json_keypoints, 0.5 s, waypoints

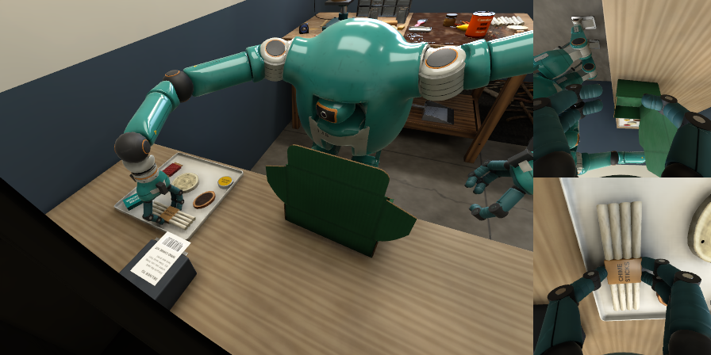R 601 -356 21, 0 1 -100, -100 2 0, 43, tips 0 -28 145, 12 32 146, -12 32 147. L 363 347 143, -1 -50 -86, 100 -1 0, 49, tips 0 34 130, 12 -32 130, -12 -32 130. Base. Camera 872 164 576, -63 -39 -67, -46 88 -8
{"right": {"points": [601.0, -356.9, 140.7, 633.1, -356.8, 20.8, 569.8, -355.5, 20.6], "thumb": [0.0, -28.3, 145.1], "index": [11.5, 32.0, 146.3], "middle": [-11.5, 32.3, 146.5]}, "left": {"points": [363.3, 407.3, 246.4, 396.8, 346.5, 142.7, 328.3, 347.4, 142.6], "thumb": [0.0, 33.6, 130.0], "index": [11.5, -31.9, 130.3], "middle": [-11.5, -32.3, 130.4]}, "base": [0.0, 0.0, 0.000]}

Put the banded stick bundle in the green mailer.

{"right": {"points": [560.9, -320.0, 194.8, 585.6, -319.7, 74.8, 536.9, -318.3, 74.7], "thumb": [0.0, -18.1, 142.5], "index": [11.5, 24.3, 145.2], "middle": [-11.5, 22.7, 145.3]}, "left": {"points": [363.5, 407.0, 246.6, 397.1, 346.2, 142.9, 328.4, 347.2, 142.9], "thumb": [0.0, 33.2, 130.1], "index": [11.5, -31.8, 130.2], "middle": [-11.5, -32.3, 130.3]}}
